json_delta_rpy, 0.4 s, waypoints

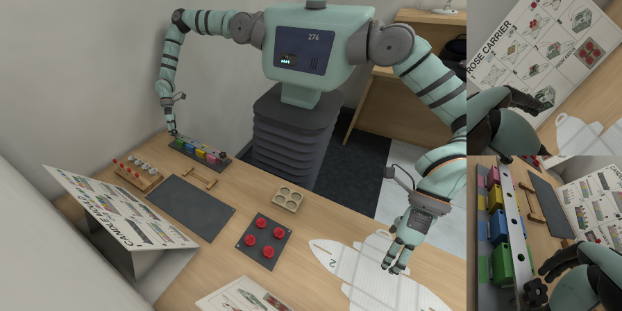R 288 -484 877, 0 0 -100, 77 64 0, 44, tips 13 11 104, 18 68 105, 4 67 105. L 450 399 982, 0 0 -100, -100 0 0, 81, tips 13 10 103, 18 -89 104, 3 -89 105. Base. Camera 813 236 1467, -60 -43 -67, -56 83 -3

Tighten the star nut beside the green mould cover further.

{"right": {"position": {"x": 0.6, "y": 0.7, "z": 21.7}, "rotation": {"roll": -0.1, "pitch": 0.0, "yaw": -3.5}, "thumb": {"thumb_x": 0.1, "thumb_y": 0.7, "thumb_z": 0.0}, "index": {"index_x": 0.2, "index_y": 0.9, "index_z": 0.0}, "middle": {"middle_x": 0.0, "middle_y": 0.2, "middle_z": 0.0}}, "left": {"position": {"x": 0.2, "y": 0.3, "z": 0.1}}}
